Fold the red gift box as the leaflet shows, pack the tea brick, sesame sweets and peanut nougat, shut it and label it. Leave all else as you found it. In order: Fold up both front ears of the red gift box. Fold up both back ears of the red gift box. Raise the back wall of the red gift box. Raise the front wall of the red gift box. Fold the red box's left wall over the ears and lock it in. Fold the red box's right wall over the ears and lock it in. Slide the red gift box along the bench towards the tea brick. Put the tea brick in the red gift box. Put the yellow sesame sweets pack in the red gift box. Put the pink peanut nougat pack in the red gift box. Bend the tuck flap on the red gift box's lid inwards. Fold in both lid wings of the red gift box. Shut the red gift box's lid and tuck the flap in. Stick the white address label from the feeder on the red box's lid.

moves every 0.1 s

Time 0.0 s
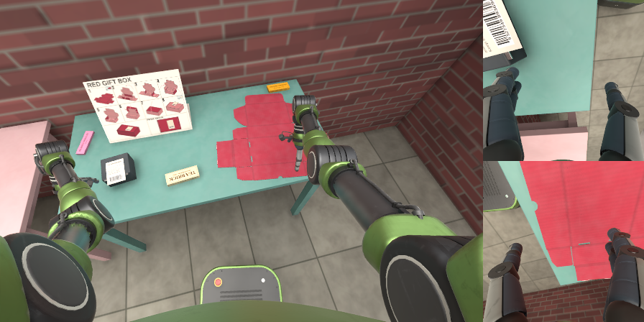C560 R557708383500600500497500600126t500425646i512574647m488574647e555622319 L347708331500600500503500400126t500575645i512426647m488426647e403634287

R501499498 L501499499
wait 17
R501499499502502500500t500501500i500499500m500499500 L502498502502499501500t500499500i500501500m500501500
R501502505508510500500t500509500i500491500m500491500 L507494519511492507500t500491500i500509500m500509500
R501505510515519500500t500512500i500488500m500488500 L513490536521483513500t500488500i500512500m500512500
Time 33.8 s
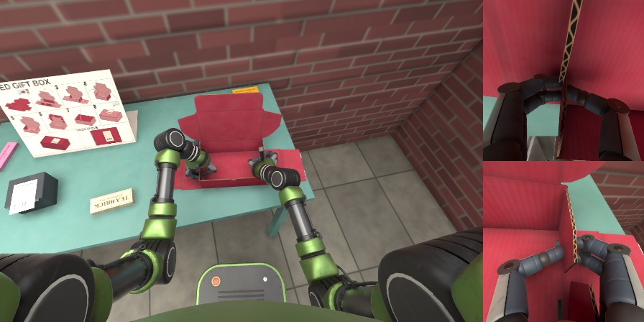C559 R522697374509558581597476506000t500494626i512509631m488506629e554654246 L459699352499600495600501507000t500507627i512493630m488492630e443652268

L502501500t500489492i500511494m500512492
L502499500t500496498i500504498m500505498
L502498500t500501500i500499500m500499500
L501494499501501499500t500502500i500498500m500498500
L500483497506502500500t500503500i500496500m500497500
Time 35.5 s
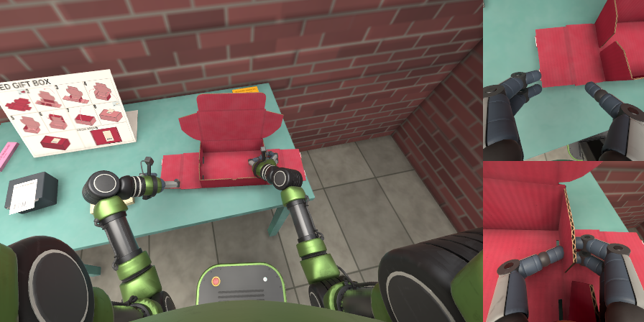C559 R522697374505558581599484505000t500494626i512509631m488506629e554654246 L429679337510581557599499483064t500541641i512460642m488460642e448654236

R504507498507498519500 L462525487523509501500
R505507498507498520500 L472535493524510502500
R504507498506499520500 L479539500524509502500
R503507498506499515500 L486531511518507501500
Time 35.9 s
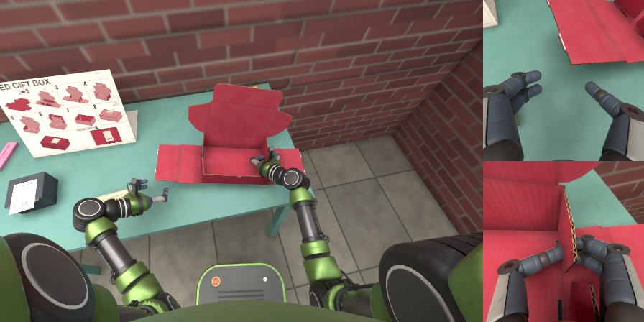C559 R523697374494558581600503505000t500494626i512509631m488506629e554654245 L419690335518562576596506473064t500541641i512460642m488460642e452653235

R501508498 L491518523511504501500
R499508498506498499500 L495506533
R497508498507498491500 L499499536
R496508497507498486500 L504487527499500499500
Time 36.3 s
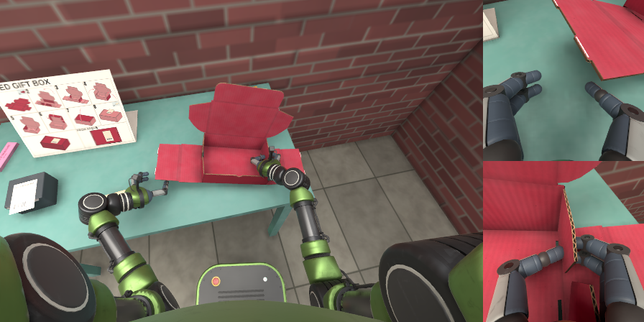C559 R523697374495558581600502505000t500494626i512509631m488506629e554654245 L417693344519557580595508471064t500541641i512460642m488460642e447654241

R496508497508498484500 L510475515498500498500
R496509497508497483500 L517467505496500497500
R496509497508497484500 L522464502495500496500
R496508498509497488500 L526467502493500496500
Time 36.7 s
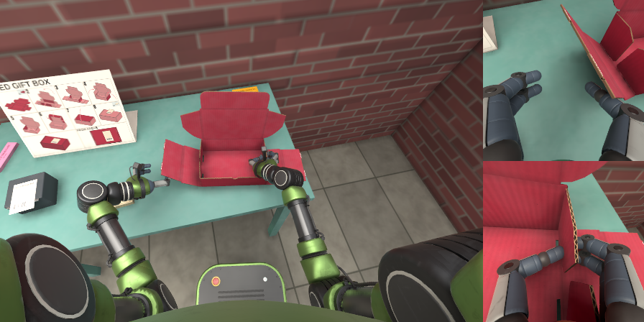C559 R522697374506559581598482506000t500494626i512509631m488506629e554654246 L421683348521560577596504471064t500541641i512460642m488460642e445654242

L528471502492500495500
L531474503491500495500
L534477503491500495500
R500508498 L536481504491500496500
